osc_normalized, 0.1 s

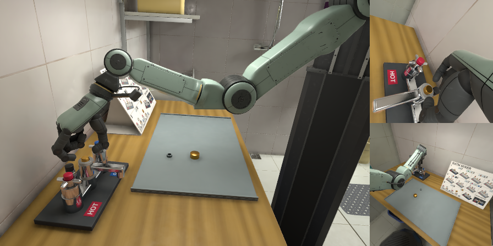R 697 -395 111, 2 -1 -100, 100 -5 2, 24, tips 22 26 128, 22 87 131, 8 52 89, -13 48 79. Base. Camera 896 143 456, -67 -62 -41, -69 72 5

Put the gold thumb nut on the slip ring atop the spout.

[-0.001, 0.000, 0.059, 0.000, 0.000, 0.000, 0.57, 0.000, 0.000, 0.000, 0.000, 0.000, 0.000, 0.000, 0.000, 0.000, 0.000, 0.000, 0.000, 0.000, 0.000, 0.000]
